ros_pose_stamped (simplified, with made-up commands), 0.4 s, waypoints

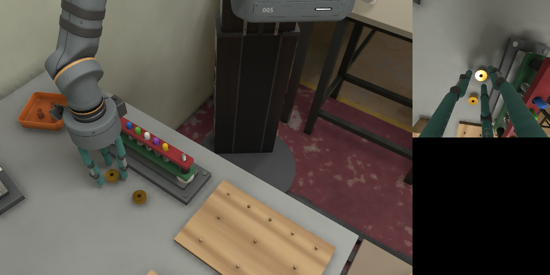R 447 -396 31, 0 0 -100, -95 -30 0, 47. Base. Camera 940 -192 737, -64 2 -77, 3 100 0
pose: {position: {x: 0.4472, y: -0.3959, z: 0.0307}, orientation: {x: -0.807, y: 0.591, z: 0.000, w: 0.003}}
gripper: {position: 0.0468}
base: {forward: 0.0000, left: 0.0000, turn_left: 0.000}

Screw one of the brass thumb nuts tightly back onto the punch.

pose: {position: {x: 0.4474, y: -0.3959, z: 0.0184}, orientation: {x: -0.807, y: 0.591, z: 0.000, w: 0.003}}
base: {forward: 0.0001, left: 0.0001, turn_left: 0.000}
